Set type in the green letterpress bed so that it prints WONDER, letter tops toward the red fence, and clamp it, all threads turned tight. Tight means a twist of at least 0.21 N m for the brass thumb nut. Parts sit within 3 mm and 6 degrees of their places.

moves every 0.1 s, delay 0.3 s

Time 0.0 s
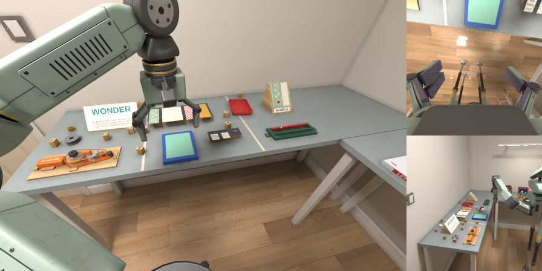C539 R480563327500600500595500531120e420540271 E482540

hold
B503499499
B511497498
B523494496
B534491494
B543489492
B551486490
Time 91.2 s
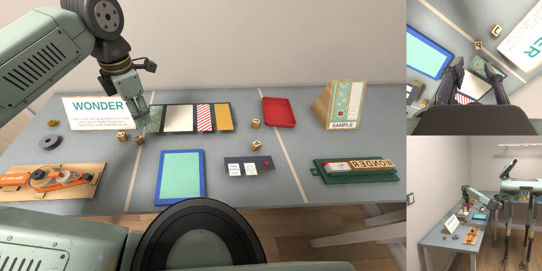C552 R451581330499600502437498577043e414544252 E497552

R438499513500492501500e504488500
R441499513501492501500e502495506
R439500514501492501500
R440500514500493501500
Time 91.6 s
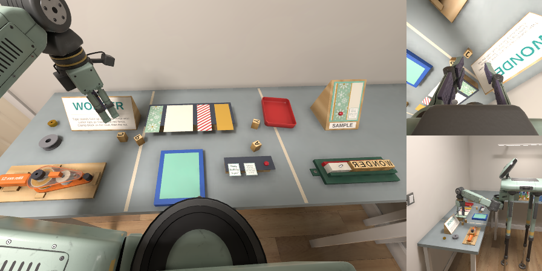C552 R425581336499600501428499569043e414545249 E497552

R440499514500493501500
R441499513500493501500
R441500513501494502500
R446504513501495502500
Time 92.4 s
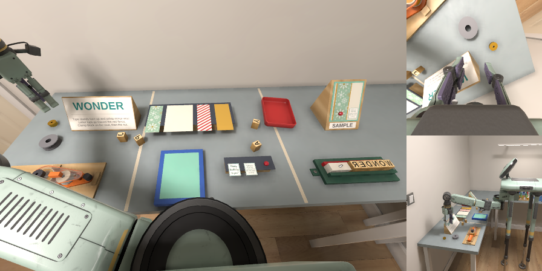C552 R373581346499600501415499553043e417546268 E497552

R488533506500498502500
R497521504
hold
R500502501
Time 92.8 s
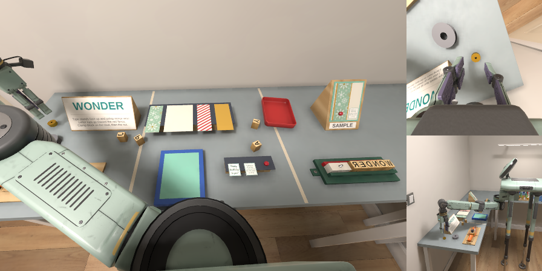C552 R360593349499600501412498548043e422552284 E497552

hold
hold
R500507501500500499500
R500514502
R500519502499500499500
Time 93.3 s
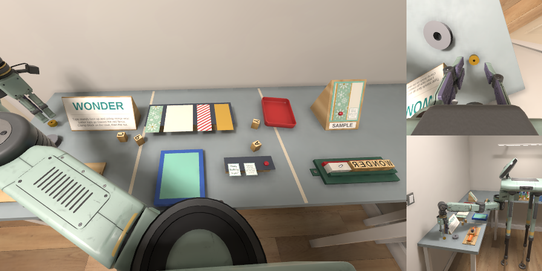C552 R359597350498600501412497548043e420554283 E497552

R499519500499500499500
R500516500
R500513499500500499500
R500506500
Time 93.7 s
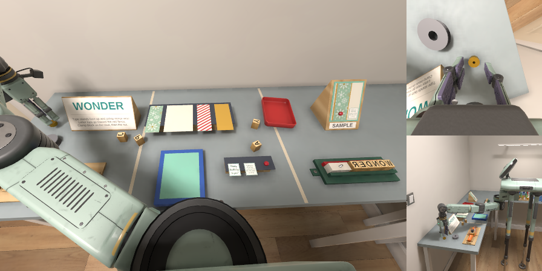C552 R359602350499600500412499548043e420557284 E497552

hold
hold
R500500500500500500480
hold
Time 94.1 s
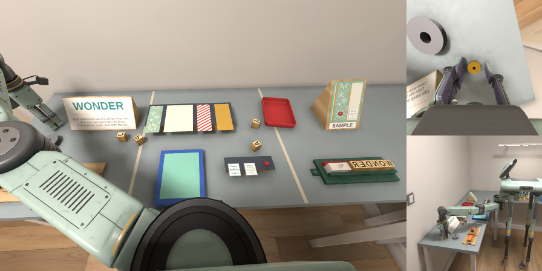C552 R359607350500600500412500548043e419560284 E497552

hold
hold
hold
hold
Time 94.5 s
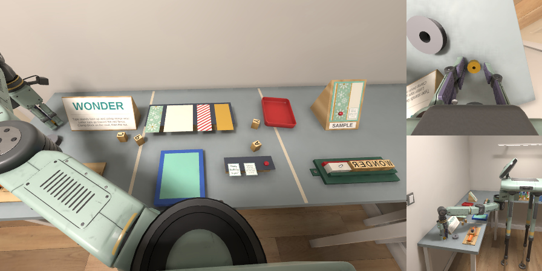C552 R359607350500600500412500548037e419560284 E497552

R500500500500500500496
hold
hold
R500486500
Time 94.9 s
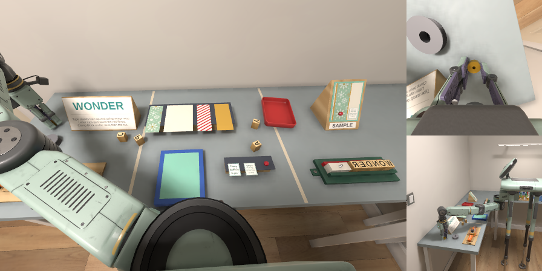C552 R359607350500600500412500548026e419560284 E497552

R502471500500499500500
R507456499500497500500
R513448497500495500500
R524449495500495500500
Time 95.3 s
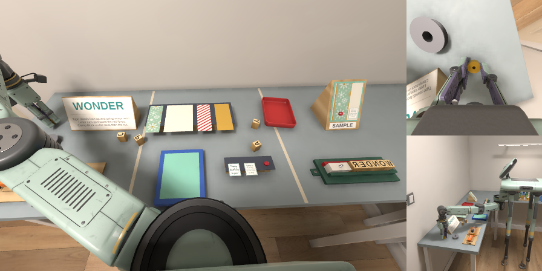C552 R359604350500600500412500548026e420559285 E497552

R536455492500494500500
R546468490499493500500
R554480489499493499500
R559491488500493498500
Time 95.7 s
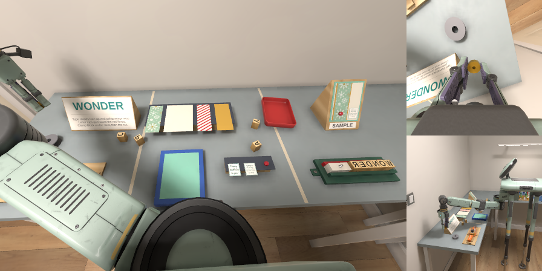C552 R367582349499600501409499541026e421548282 E497552

R560498487500493498500
R559501488500492498500
R560502488500492498500
R560503488500492499500
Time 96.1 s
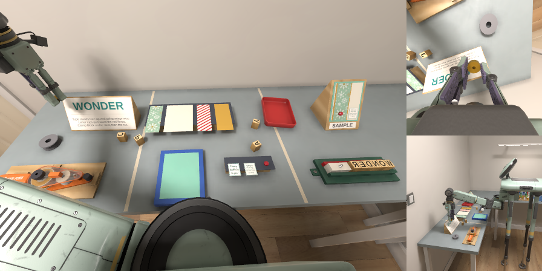C552 R391575343499600500405499531026e417542263 E497552

R560503488500491499500
R561503488500491498500e501497490
R560503489500491498500e500499495
R560503489499491498500e499502501
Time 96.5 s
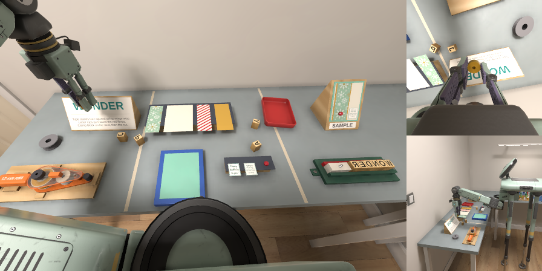C552 R417575338498600500402498520026e416539251 E497552

R561503488499491499500e500501505
R561503488500491499500e499505510
R560502489500490499500e500501513
R560503489500490498500e502498518
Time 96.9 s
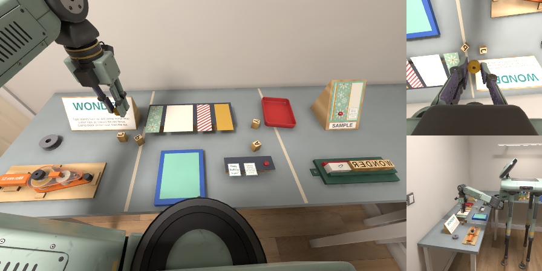C552 R443577332499600500400499506026e417538249 E497552

R561503488500490498500e503499524
R561503488500490499500e507492525
R561503489500491499500e510491530
R561502489500491499500e512493536
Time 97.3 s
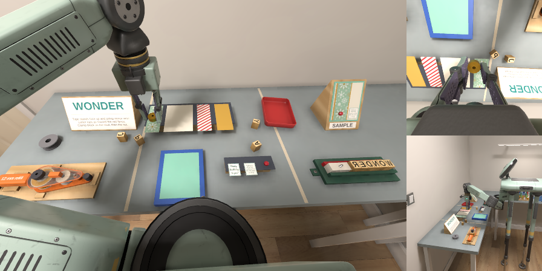C552 R468578327499600500400499492026e417537254 E497552

R560502489500491498500e514499544
R560502488500491498500e517503550
R562503488500490499500e524504557
R561503488500490499500e531503557
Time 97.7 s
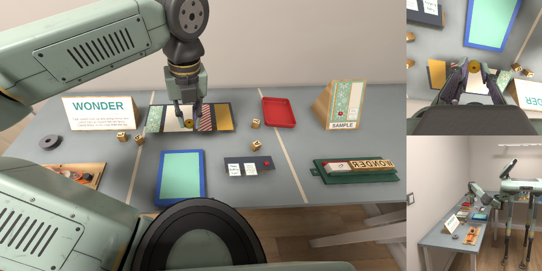C552 R494579321498600500403499478026e422534267 E497552

R561502488499491499500e537502556
R561502488500492499500e544503555
R560502489500492499500e549506552
R561502489500491499500e555509550
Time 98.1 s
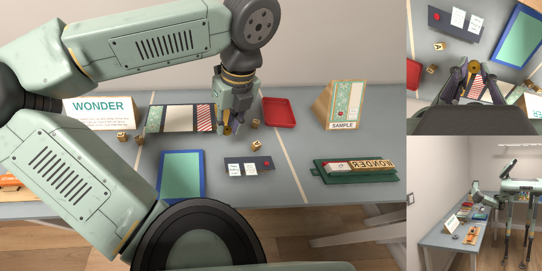C552 R520580316499600500407499464026e432534290 E497552

R559502489500492499500e557504540
R559503488500492499500e559503533
R560503488500492499500e560498524
R560503488500493498500e562503520
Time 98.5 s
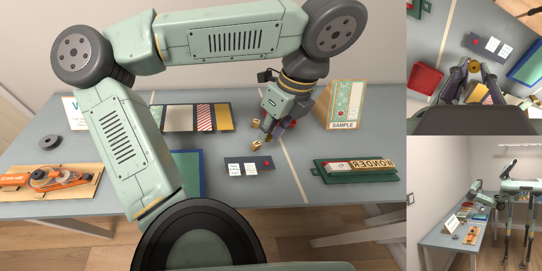C552 R547581310499600500412499452026e455535313 E497552

R560502488500493498500e563504515
R560503489500494499500e562498507
R559505489500494499500e558494500
R552514490501494499500e550500499
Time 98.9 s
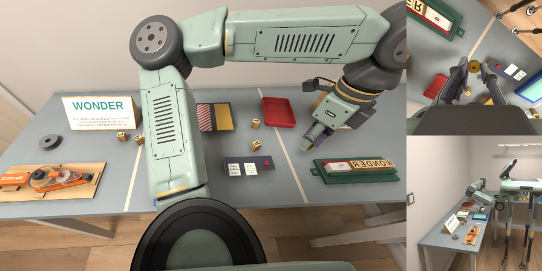C552 R572582305499600500418499442026e482535324 E497552

R543525492501495499500e540506499
R525528496
R510523499500499498500
R502513501
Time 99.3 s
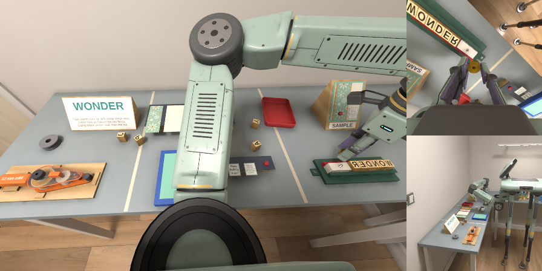C552 R596587300499600500424499435026e508535325 E497552

hold
hold
R500500500
hold
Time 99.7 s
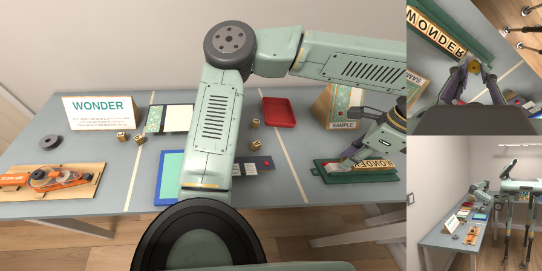C552 R600595299500600500425500434026e514538326 E497552

R500502500
R500503500
R500503500
R500503500
R500502500
R500502500
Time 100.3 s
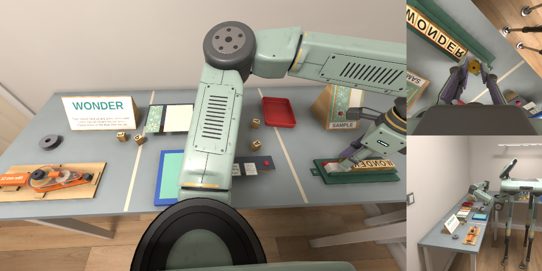C552 R600596299500600500425500434026e514538326 E497552

R500502500
R500502500
hold
R500502500
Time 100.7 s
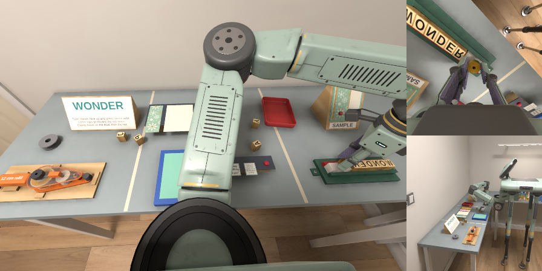C552 R600597299500600500425500434026e514538326 E497552

hold
hold
R499502500500519501500
R499502500500539501500
R499502500500551500500
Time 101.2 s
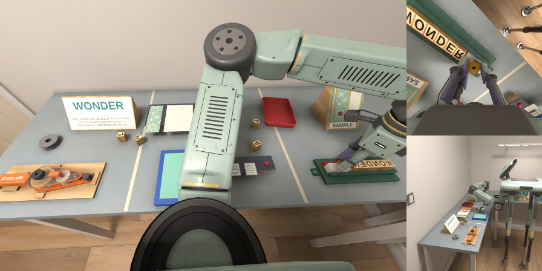C552 R601597299500600500425500434025e514539326 E497552

R499502500500557500500e504523508
R500502500500558501500
R500502500500559501500
R499502500499559500500
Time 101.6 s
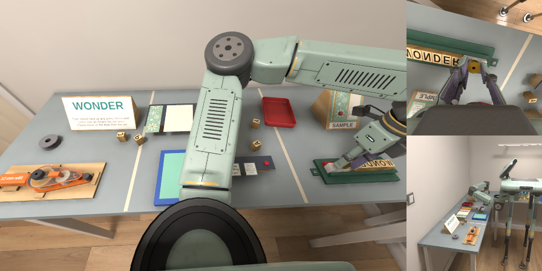C552 R600597299500600501401501487025e515543328 E497552

R499502500499559500500
R499502500500560501500e501504501
R500502500500560501500
R500502500500560500500e500501500
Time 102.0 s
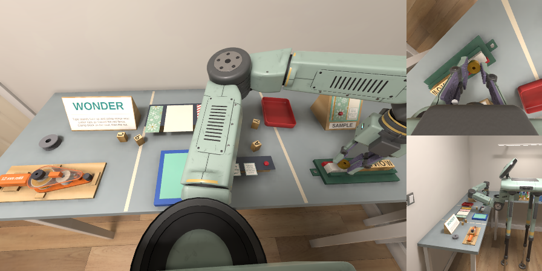C552 R600598299501600500427500568025e517551330 E497552

R500502500500560500500e498496499
R499502500500560500500
R499502500500560501500e500503501
R499502500500560501500e500499500
